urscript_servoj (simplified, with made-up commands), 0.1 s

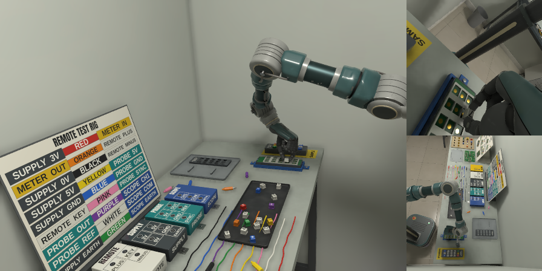R joints 140 60 87 96 34 75 -59, -38 -523 46, 20 2 -98, -23 97 -3, 2, tips 15 35 124, 16 60 125, 7 45 63, -10 42 56, -22 42 51. Torso joints 630. Base. Camera 1039 26 561, -70 -64 -32, -64 76 -10
servoj([2.4390, 1.0410, 1.5136, 1.6679, 0.5959, 1.3019, -1.0268])
rq_move(249)
set_thumb([0.015, 0.035, 0.124])
set_index([0.016, 0.060, 0.125])
set_middle([0.007, 0.045, 0.063])
set_ring([-0.010, 0.042, 0.056])
set_little([-0.022, 0.042, 0.051])
set_torso([0.630])
set_base([0.000, 0.000, 0.0000])

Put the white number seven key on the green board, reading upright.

servoj([2.4381, 1.0455, 1.5206, 1.6702, 0.5971, 1.2914, -1.0256])
rq_move(255)
set_thumb([0.016, 0.045, 0.120])
set_index([0.018, 0.049, 0.122])
set_base([0.000, 0.000, -0.0004])
